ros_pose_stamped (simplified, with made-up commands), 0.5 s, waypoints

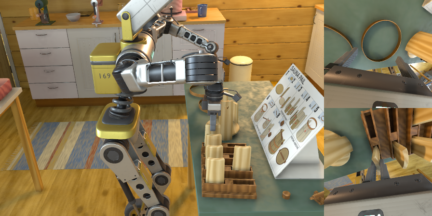R 347 -148 930, -1 -7 -100, -5 -100 7, 12. L 385 315 884, 1 -39 -92, 2 -92 39, 110. Base. Camera 230 -1203 1581, -7 88 -47, 100 5 -4
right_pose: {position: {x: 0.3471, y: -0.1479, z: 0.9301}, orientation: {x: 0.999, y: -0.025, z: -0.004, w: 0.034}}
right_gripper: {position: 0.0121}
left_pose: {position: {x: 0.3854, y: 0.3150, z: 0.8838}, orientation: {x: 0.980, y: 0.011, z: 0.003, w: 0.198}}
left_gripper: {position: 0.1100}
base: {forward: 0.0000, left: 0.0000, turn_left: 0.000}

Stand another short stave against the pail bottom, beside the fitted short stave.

right_pose: {position: {x: 0.3649, y: -0.1386, z: 0.9808}, orientation: {x: 0.999, y: 0.030, z: -0.001, w: 0.033}}
right_gripper: {position: 0.0000}
left_pose: {position: {x: 0.3852, y: 0.3151, z: 0.8838}, orientation: {x: 0.980, y: 0.011, z: 0.003, w: 0.199}}
base: {forward: 0.0000, left: -0.0001, turn_left: 0.000}
